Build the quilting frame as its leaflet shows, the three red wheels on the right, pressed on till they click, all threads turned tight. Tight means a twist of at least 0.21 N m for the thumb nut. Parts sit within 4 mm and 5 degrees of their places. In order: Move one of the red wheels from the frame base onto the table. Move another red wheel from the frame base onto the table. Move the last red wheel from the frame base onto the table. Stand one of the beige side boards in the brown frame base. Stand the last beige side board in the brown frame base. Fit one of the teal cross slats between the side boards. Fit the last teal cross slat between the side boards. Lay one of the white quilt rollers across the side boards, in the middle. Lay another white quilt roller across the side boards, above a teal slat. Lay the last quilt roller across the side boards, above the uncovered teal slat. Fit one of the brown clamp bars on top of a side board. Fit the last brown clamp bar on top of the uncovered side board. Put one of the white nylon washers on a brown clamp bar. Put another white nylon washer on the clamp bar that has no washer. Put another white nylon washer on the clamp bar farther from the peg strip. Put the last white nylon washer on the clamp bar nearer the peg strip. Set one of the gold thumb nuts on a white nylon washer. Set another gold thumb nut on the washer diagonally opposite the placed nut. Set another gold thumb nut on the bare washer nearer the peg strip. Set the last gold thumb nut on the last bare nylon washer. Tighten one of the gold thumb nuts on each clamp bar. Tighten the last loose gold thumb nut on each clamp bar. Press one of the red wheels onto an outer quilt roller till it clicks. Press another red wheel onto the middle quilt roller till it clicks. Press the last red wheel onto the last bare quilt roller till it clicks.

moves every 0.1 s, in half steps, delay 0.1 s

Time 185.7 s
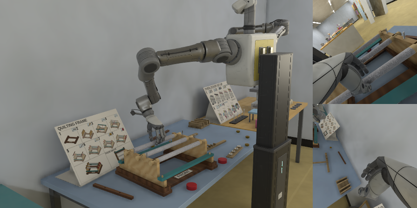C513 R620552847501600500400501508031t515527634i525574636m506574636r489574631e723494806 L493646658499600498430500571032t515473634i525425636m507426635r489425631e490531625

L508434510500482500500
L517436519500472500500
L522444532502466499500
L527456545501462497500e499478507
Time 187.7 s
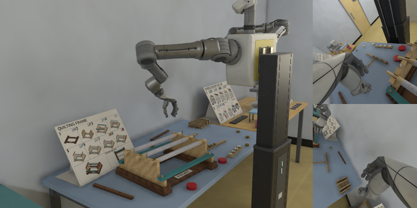C513 R620552847501600500400501508031t515527634i525574636m506574636r489574631e723494806 L519624714501600498411500455032t515473634i525425636m507426635r489425631e487522635

L519506568503462501500
L519506568503460501500
L519506568503460501500
L518504568503462501500
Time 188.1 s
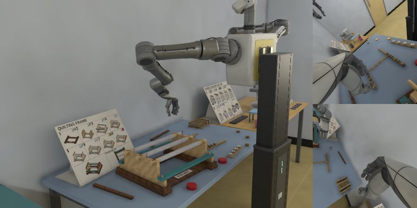C513 R620552847501600500400501508031t515527634i525574636m506574636r489574631e723494806 L522625728501600498427499432032t515473634i525425636m507426635r489425631e486524643

L515506567504462500500
L513508568504462500500
L511508569504462500500
L509508568503460501500
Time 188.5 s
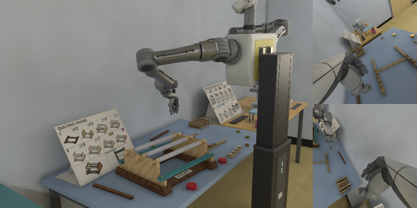C513 R620552847501600500400501508031t515527634i525574636m506574636r489574631e723494806 L525627743501600498448499415032t515473634i525425636m507426635r489425631e486533649

L506510567503460501500
L502512568503460503500
L501512571503462503500
L498514568503462501500
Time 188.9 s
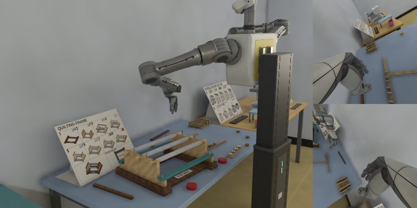C513 R620552847501600500400501508031t515527634i525574636m506574636r489574631e723494806 L526629757501600499474499404032t515473634i525425636m507426635r489425631e490550653

L493514568503462501500
L488516566501460502500
L486518564501460502500
L479522563503462503500
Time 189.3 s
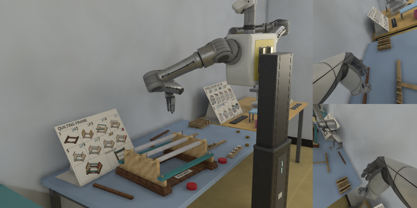C513 R620552847501600500400501508031t515527634i525574636m506574636r489574631e723494806 L524632772501600499501499400032t515473634i525425636m507426635r489425631e495563663

L473524559503462503500
L467528551501460502500e536540550
L462532544501460502500e535534548
L454538536502462504500
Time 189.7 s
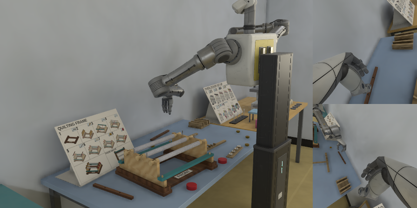C513 R620552847501600500400501508031t515527634i525574636m506574636r489574631e723494806 L517637784501600499528499404032t515473634i525425636m507426635r489425631e502572673

L452542526502462504500
L452548514501460502500
L455552506501460502500
L460558497501462502500
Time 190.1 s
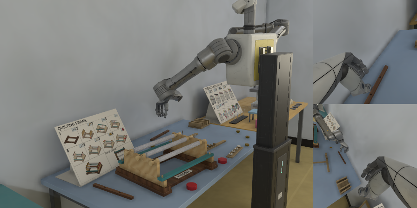C513 R620552847501600500400501508031t515527634i525574636m506574636r489574631e723494806 L507646789501600499554499416032t515473634i525425636m507426635r489425631e509579680

L464562491501462502500
L470564491502462504500
L478568490502462504500e547532530
L485568489501464502500
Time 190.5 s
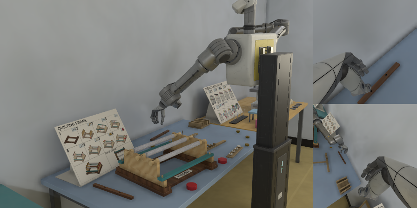C513 R620552847501600500400501508031t515527634i525574636m506574636r489574631e723494806 L501658788501600500572499431032t515473634i525425636m507426635r489425631e518587683

L492568490499470503500
L497560493499482503500
L500548496
L500528496
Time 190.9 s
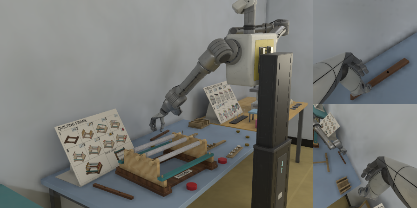C513 R620552847501600500400501508031t515527634i525574636m506574636r489574631e723494806 L498671787500600499585499447032t515473634i525425636m507426635r489425631e527592689

hold
hold
hold
L501510497t500499500i500501500m500501501r500501500
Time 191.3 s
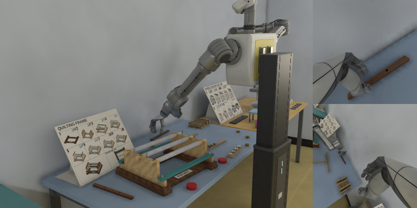C513 R620552847501600500400501508031t515527634i525574636m506574636r489574631e723494806 L498675787500600499585500447032t515473634i525425636m507426635r489425631e529593690

L503522497502500499500
L503528497m500501500
L500526496
L500516496
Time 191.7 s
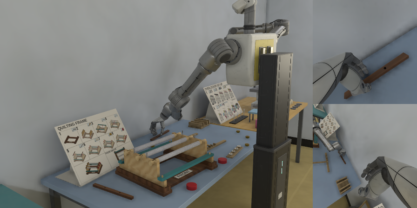C513 R620552847501600500400501508031t515527634i525574636m506574636r489574631e723494806 L498680787500600500585500447030t515472634i525426636m507427636r489426631e532594692

hold
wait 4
L498498496i499500499
hold
hold
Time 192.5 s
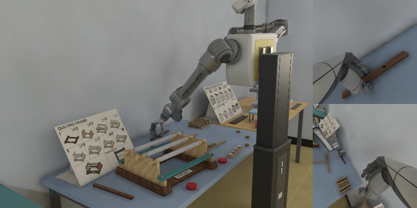C513 R620552847501600500400501508031t515527634i525574636m506574636r489574631e723494806 L498681787500600500585500447030t515472634i525427635m507427635r489426631e533595692

hold
Lt500498500i501500501m500502500r500502500
Lt501495500i501503501m500505500r500505500
Lt501494500r500505500
Lt501495500i500506500m500505500r500505500
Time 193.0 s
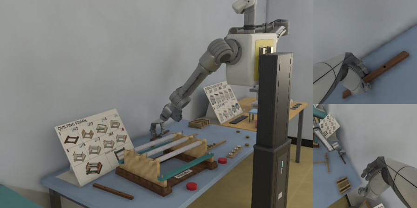C513 R620552847501600500400501508031t515527634i525574636m506574636r489574631e723494806 L498681787500600500585500447025t515470634i525428636m507430635r489429631e533595692

Lt501495500i500506500m500505500r500505500
Lt501495500i500506500m500505500r500505500
Lt500497500i500506500m500501500r500505500
Lt500500499i500507499r500501500
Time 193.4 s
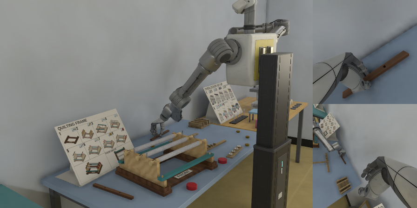C513 R620552847501600500400501508031t515527634i525574636m506574636r489574631e723494806 L498681787500600500585500447016t516466635i525434636m507434636r489435632e533595692

Lt501493498i499504499m500503499r500501499
Lt502486496i498505497m500504498r500502499
L501496497t502481495i498506497m499505498
L501480497t502483495i499507497
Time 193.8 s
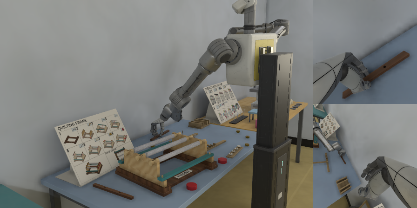C513 R620552847501600500400501508031t515527634i525574636m506574636r489574631e723494806 L498681787500600500585500447014t516466634i525436636m507435635r489436631e533595692

L501458497500502500500t501484495i499509497
L508430494500512500500t501485495m500505498e450480469
L518408492500524500500t501485495
L531396491499532498500t501485495
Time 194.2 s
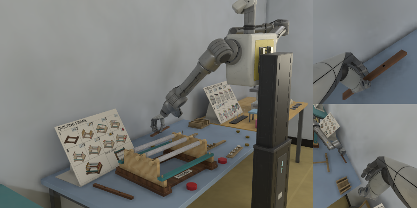C513 R620552847501600500400501508031t515527634i525574636m506574636r489574631e723494806 L499673787500600500583500444013t516465634i525435635m506435635r489436631e527593688

L543394493499536498500t501485495
L550396495499536498500t501485495e445456473
L552396496499536498500t501485495e447452483
L552398496499534498500t501485495e452450489
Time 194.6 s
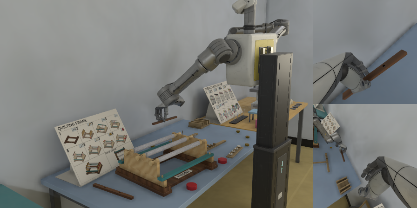C513 R620552847501600500400501508031t515527634i525574636m506574636r489574631e723494806 L508649786499600500565501424013t516465634i525435635m506435635r489436631e515586679

L550406496499532498500t501485495
L540424498499526498500t501485495
L528446499499520498500t501485496
L514472498t501485496
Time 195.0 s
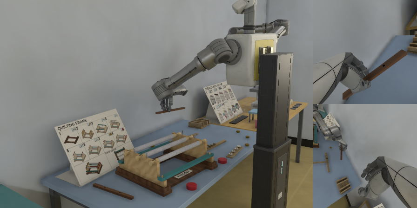C513 R620552847501600500400501508031t515527634i525574636m506574636r489574631e723494806 L518632785500600500548501413013t516465634i525435635m506435635r489436631e507578676

Lt500485496
Lt500485495
Lt500485495
Lt500485495i499508497
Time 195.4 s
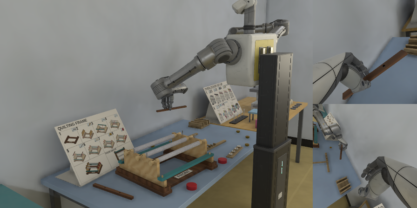C513 R620552847501600500400501508031t515527634i525574636m506574636r489574631e723494806 L519630786500600500546500411013t516465634i525435635m506435635r489436631e506576677

Lt500485495 B498504500
Lt500485495 B493512500
Lt500485496 B488521500
Lt500485496 B483529500
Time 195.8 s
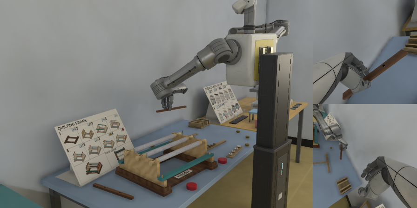C513 R620553846500600499400501508031t515527634i525574636m506574636r489574631e722494804 L518631784500600500546500411013t516465634i525435635m506435635r489436631e505576674

Lt500485496 B479536501
Lt500485495i499508498 B475543501
Lt500485495 B472549500
Lt500485495 B468554500
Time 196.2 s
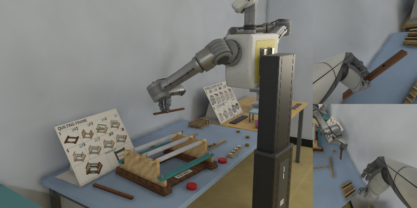C513 R614552825501600500400501508031t515527634i525574636m506574636r489574631e718494788 L513630764500600500546500411014t516465634i525435636m506435635r489436631e501576658

Lt500485495 B466557501
Lt500485495 B464560501
L500496496t500485496 B464562500
Lt499485496 B464563500
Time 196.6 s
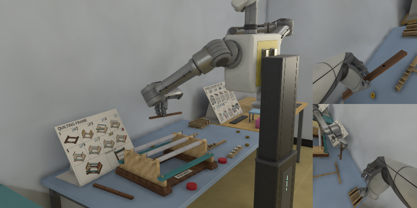C513 R608552802501600500400501508031t515527634i525574636m506574636r489574631e711494761 L507630741500600500546500411013t516465634i525435636m506435635r489436631e494576631

Lt499485496 B465562501
Lt499485495 B466558501
Lt499485495 B467555501
Lt499485495 B470550500
